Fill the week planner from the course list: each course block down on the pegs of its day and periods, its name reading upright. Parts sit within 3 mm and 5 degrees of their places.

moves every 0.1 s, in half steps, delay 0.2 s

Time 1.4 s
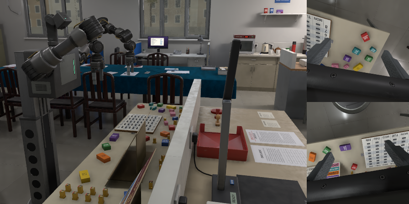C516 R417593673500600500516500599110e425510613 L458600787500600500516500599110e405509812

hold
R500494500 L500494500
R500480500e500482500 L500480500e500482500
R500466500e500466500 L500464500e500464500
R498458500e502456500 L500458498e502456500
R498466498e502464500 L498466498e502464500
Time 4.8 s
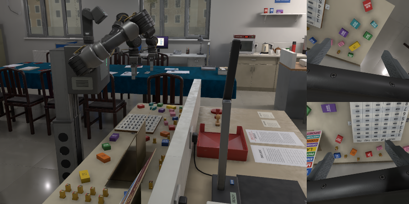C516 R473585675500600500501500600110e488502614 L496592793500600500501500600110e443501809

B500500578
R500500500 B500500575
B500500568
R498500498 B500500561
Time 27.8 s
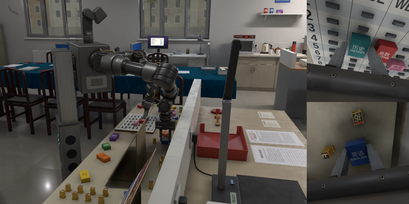C516 R519667619501600500599499486037e516562570 L487664713476597505479500402046e476565753

R476468591500538500500 L525478580499468492500
R470476616500550500500 L531486602499458490500
R466488628498556502500e557496640 L535492615501452488500
R465494632500558500500 L534496619501450486500
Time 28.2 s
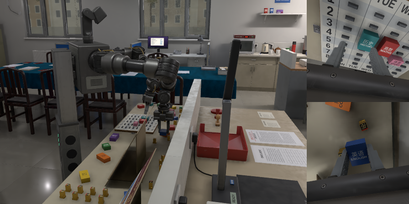C516 R517657629501600500596500472037e520557577 L490657721479598502492500400054e474559764

R465498632500558500500 L536498619503450486500
R463500630500558500500 L534500620503450486500
R463500630502558500500 L536500619505450488500
R463500630502558500500 L536500621507450488500
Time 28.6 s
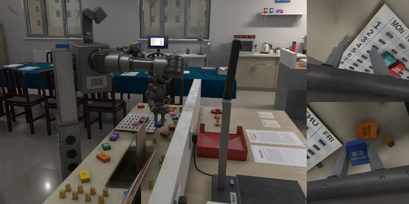C516 R510656654500600499578500438037e530557605 L497656744488599497525500403054e467558783

R465498632502558500500e489504636 L536500623509450489500
R466500628500558500500 L534500622509450489500
R466500628500558500500 L534500622509450489500
R464500628500558500500e462504626 L534502620509450491500
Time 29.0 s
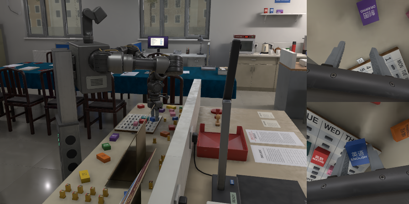C516 R503656680500600500549500413037e530560633 L504656768497600498556500417054e459559795

R466502628500558500500e454496623 L534504619511452491500
R468506622502554498500e448500615 L531508612511454493500
R469512610502548498500 L526514598510460495500
R474516588502540500500 L521516578510468495500
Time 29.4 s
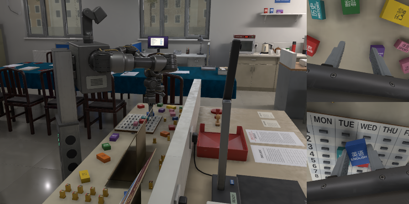C516 R497656705500600499511499401037e523560658 L511656791503600503580500441054e456560800

R484514563502528500500 L516516555508478497500
R492514538500518500500 L510514533506486498500
R497508518 L507508514
R498502506500504500500
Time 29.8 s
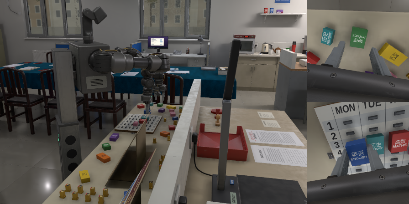C516 R492659724500600500483500401037e514564674 L515659808504599510592500461054e457564797

hold
hold
R500500498
hold
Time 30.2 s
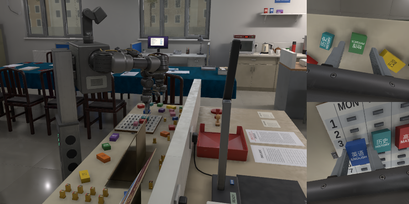C516 R491659726500600500479500402037e513565676 L516660810504599512593500463054e458566796

R500502500
R498508500 L498508498
R498514500 L498518498
R498522500 L500530500
R500526500 L502536500
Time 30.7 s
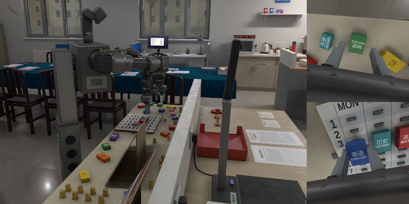C516 R491660726500600500479500402037e513566676 L516661810504599512593500463054e458566796

R500526500 L500536500
R500522500 L498532500
R500518500 L500522500
R500514500 L500516500
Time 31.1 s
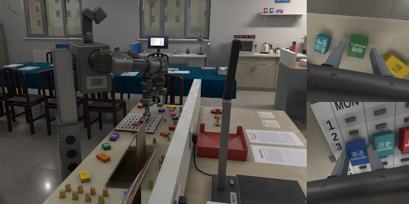C516 R491665726500600499479499402037e512569676 L516667810504599512593500463054e459571793

R500510500 L500510500
R500506500500500500510 L500504500500498500474
R500504500500500500509
hold
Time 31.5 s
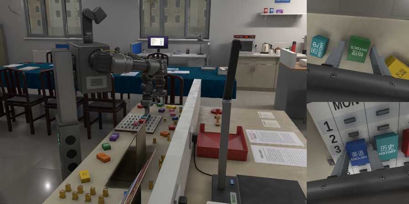C516 R491668727500600500479500402037e511571677 L516671810504599512593500463054e460574791

hold
L500500500
hold
R500498498 L500498498
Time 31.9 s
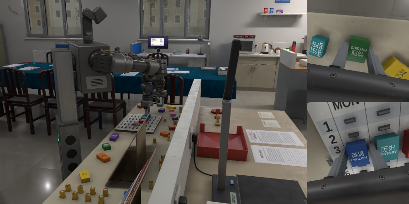C516 R491668727500600499479499402046e511571677 L516671810504599512593500464038e460574791

R500490498 L500490500
R500480500 L500476500
R500464500 L500454500
R500452496500496500500 L498438496
R507452480500482500500 L496440476500488500500
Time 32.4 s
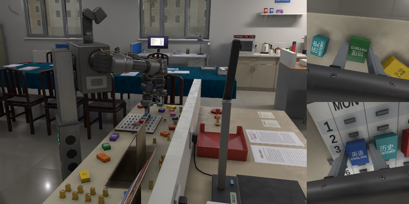C516 R491667726500600500479500402046e511570676 L516669810504599512593500464037e459573792

R515464461500462500508e526458470 L489454447500474500500e493462516
R524476435500438500500 L486470415500458500500e500476504
R533484418500420500500 L483478393500448500500
R536492410500414500500 L482488383498442502500e516496477
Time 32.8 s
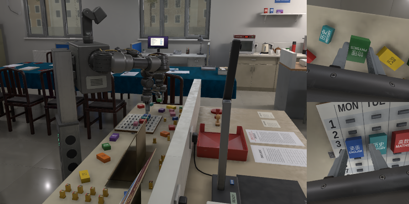C516 R492658723500600500491500400046e515564673 L516659806504599512596500471037e458565796

R536496408500410500500 L482494377498440502500e529490462
R534498410500410500500 L482498377500440502500e533482450
R536500408500408500500 L480502374500438500500e538478444
R536500408498410500500 L478500374500438500500e536476440
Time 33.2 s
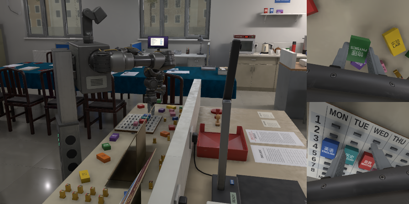C516 R499656706500600500545500411054e523557660 L512656784499599512600500508037e460562793

R536500408498410500500 L478500376500438500500e534478436
R536498410500408502500 L480500376498438500500e534484434
R536498408500408502500 L480500376498438500500e533492432
R536498408500410500500e517502395 L482500377500438502500e529502428
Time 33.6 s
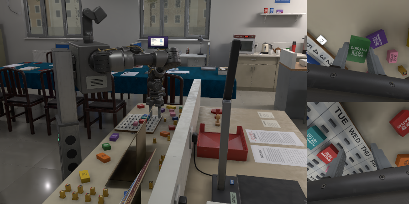C516 R506656689501600500589499454054e528552644 L508656760495599511588499548037e467558782

R536502408500410500500 L480500376500438502500e527504426
R534506408498410500500e505520390 L482504379500438500500e523508427
R536506412498412500500e499514400 L482506383498442500500e516512435
R529512424500422500500 L485512399498450500500
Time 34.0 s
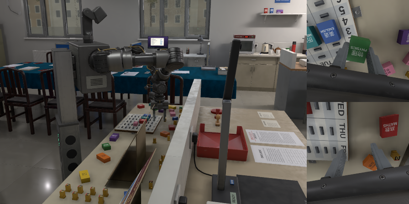C516 R513656671500600500599500514054e531551624 L504656735490599508560500580037e473558767

R526514436500434500500e493514425 L487516419500458500500
R517516455500454500500e494522443 L492516445500470500500
R512514473500470500500 L494512466500482498500
R505508486 L497508484498492500500
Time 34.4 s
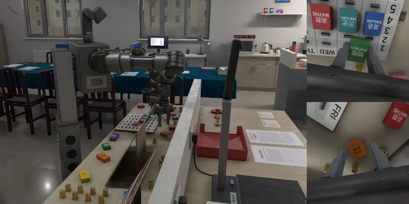C516 R519658655500600500578500562054e530553606 L501658715488599504529500596037e476561755

R502502496498494498500 L498502494
hold
R500500502500500500500
hold
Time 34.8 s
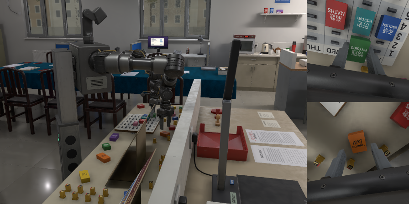C516 R520660651500600500569500573054e529556602 L500660710488599502521500598037e476564753

hold
R498510502 L500506500
R496520504 L500512502
R498532502 L500520502
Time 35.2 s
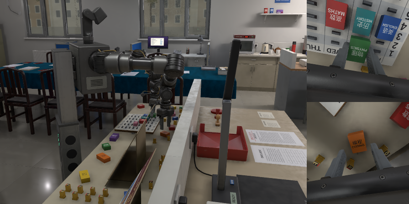C516 R520660651500600500569500573054e529556602 L500660710488599502521500598037e476564753

R500536500 L500526500
R500536498 L498526500
R500532500 L496522500
R498524500 L498518502
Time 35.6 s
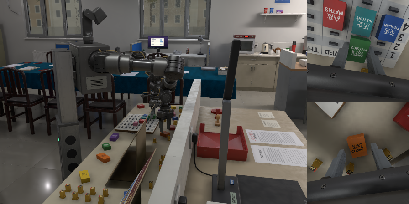C516 R520665651500600500569500573054e529560603 L500663710488599502521501598037e476567752

R498516500 L498516502
R500508500 L500512500
R500504500500500500474 L500506500502500498510
L500504500500500500509
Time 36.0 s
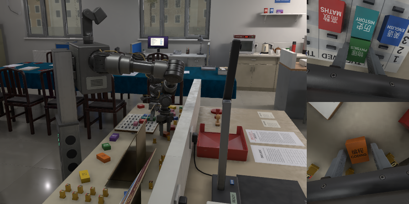C516 R520671651500600500569500573054e529564604 L500667710488599502521501598037e476570751

L500504500500500500500
hold
hold
hold
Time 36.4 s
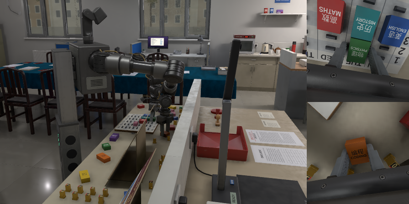C516 R520671651500600500569500573037e529564604 L500668710488599503521500598046e476570751

R500498500
R500490500 L500492500
R500476500 L500480500
R500454502 L500462500
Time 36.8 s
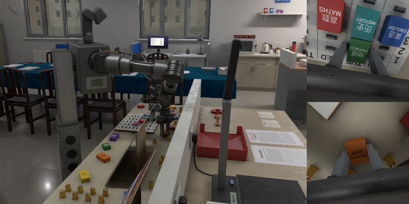C516 R520671651500600500569500573037e529564604 L500668710488599503521500598046e476570751

R498438504500504500500 L498452504e503460510
R491438515500524500500 L498454530500502498500
R484450529500550500500 L498464562500506498508
R477468547498574500500 L497478602498510498500
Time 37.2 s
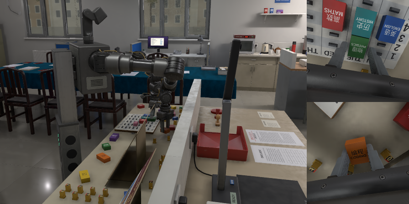C516 R520663652500600500569500572037e529559602 L500662710488599503521500598046e476566753

R472480558498590500500 L498486626498512498500
R470490562500598500500 L497492642498512496500
R468496562500600500500e504508564 L495496642498512496500e457478607
R468500560500600500500e502508566 L495500644498512496500e453480603
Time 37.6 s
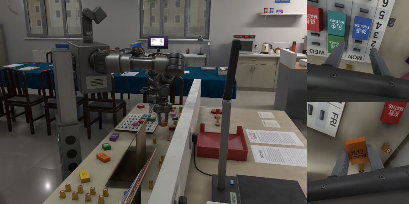C516 R516656659500600500594500535037e530555610 L499657728490599503527500596054e473560768

R468500560500602500500e500510568 L497500644498512496500e448480595
R468500560500602500500e498516562 L495500644498514496500
R468500562500602500500e496514564 L495500644498514496500
R468500560500600500500 L495498642498512496500
